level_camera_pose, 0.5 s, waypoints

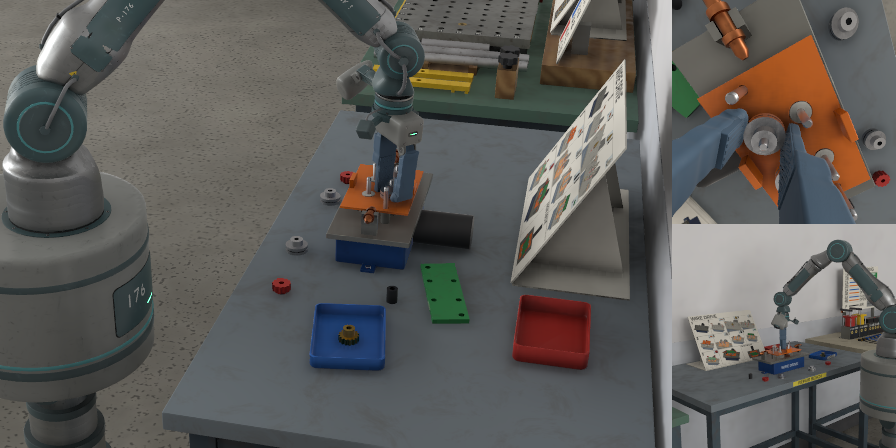R 100 830 1740, -4 100 6, -54 -8 84, 37. Base. Camera 941, 1 46 89, 100 -2 0
R525707685496600506446492584037 B500500500

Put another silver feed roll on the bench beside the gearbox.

R525702685496600506446492584027
